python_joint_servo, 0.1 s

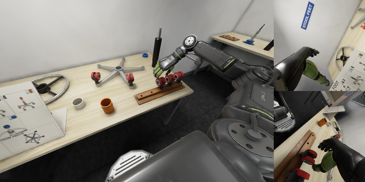R joints 76 76 -67 88 120 -79 -84, 456 -386 142, 24 -1 -97, 1 100 -1, 63, tips 15 8 124, 21 85 126, 4 86 125, -13 86 122, -28 88 109. L joints 114 67 -62 108 70 -89 10, 476 357 444, 44 35 -82, -88 34 -33, 96, tips 15 12 123, 21 -106 124, 4 -106 125, -13 -107 122, -28 -104 102. Torso joints 252. Base. Head -25 48. Camera 92 -34 519, 61 -28 -74, -42 -91 0
right.servo_j([1.318, 1.327, -1.173, 1.529, 2.096, -1.386, -1.474])
right.gripper.move(0.063)
right.move_thumb(0.015, 0.008, 0.124)
right.move_index(0.021, 0.085, 0.126)
right.move_middle(0.004, 0.086, 0.125)
right.move_ring(-0.013, 0.086, 0.122)
right.move_little(-0.028, 0.088, 0.109)
left.servo_j([1.985, 1.162, -1.090, 1.888, 1.221, -1.555, 0.166])
left.gripper.move(0.096)
left.move_thumb(0.015, 0.012, 0.123)
left.move_index(0.021, -0.106, 0.124)
left.move_middle(0.004, -0.106, 0.125)
left.move_ring(-0.013, -0.107, 0.122)
left.move_little(-0.028, -0.104, 0.102)
torso.move(0.252)
base.move(0.000, 0.000, 0.000)
head.move(-0.436, 0.837)

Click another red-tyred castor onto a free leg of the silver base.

right.servo_j([1.278, 1.331, -1.183, 1.534, 2.095, -1.345, -1.501])
right.gripper.move(0.062)
right.move_index(0.021, 0.086, 0.126)
head.move(-0.434, 0.837)
